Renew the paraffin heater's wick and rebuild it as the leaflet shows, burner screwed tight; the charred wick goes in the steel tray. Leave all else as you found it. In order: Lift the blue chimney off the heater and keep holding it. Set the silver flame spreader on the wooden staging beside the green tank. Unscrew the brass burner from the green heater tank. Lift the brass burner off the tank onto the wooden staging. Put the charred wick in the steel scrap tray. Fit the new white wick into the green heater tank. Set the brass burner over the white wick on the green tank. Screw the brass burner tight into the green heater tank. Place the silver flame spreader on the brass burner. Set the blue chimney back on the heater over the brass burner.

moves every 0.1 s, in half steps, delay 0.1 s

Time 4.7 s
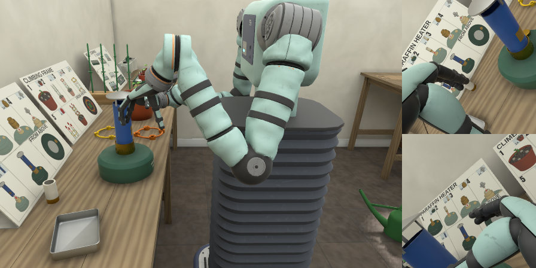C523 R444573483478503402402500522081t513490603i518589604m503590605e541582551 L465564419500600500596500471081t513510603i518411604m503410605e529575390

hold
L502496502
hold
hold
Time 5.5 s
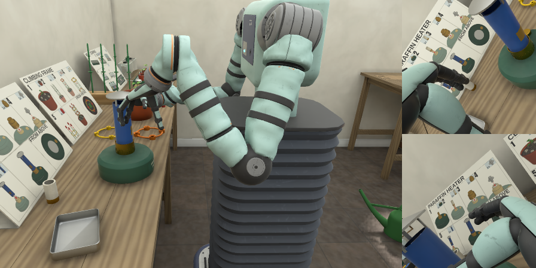C523 R441573482493503400400500507081t513491604i518588605m503589605e529577562 L465564419500600500596500471081t513510603i518411604m503410605e529575390

R471488479498450502500t500499500e411474475
R491490457498464502500
R505494452500480500500
R512496459
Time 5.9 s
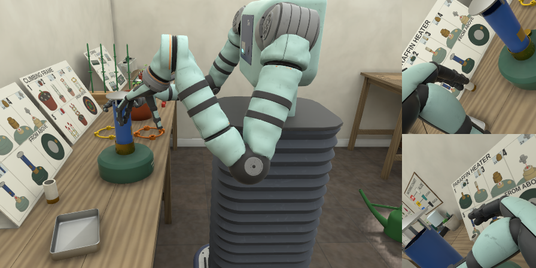C523 R435573478529503404404500471081t513491604i518587605m503588605e510572559 L464564419500600500596500471081t513510603i518411604m503410605e529575390

R511498475
hold
hold
hold
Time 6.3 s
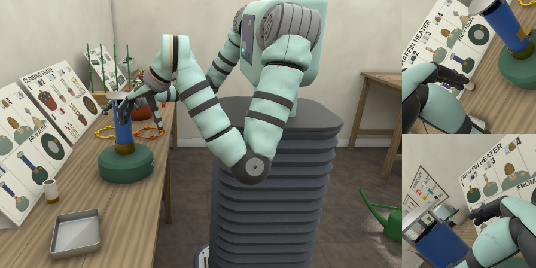C523 R437573472531503405405500469081t513491604i518587605m503588605e509572557 L464564419500600500596500471081t513510603i518411604m503410605e529575390

R505496485t500502501i500498501m500498500
R512498467502500502500t500505501i500495500m500495500
R514498458i500496500m500495500
R514498458t500505500m500495500
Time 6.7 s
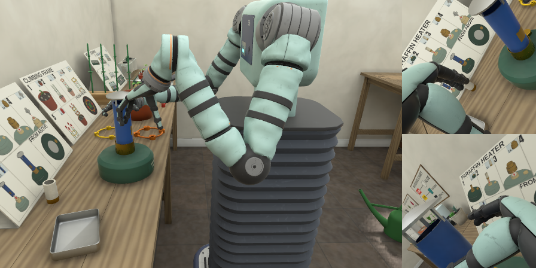C523 R438573469531504405405500469079t513493604i518584606m503586605e509572555 L464564419500600500596500471081t513510603i518411604m503410605e529575390

R516498458t500504500i500502499m500495500
R516498458t500504500m500495500
R513498465t500504500i500508498m500495500
R510498471t500504500m500495500
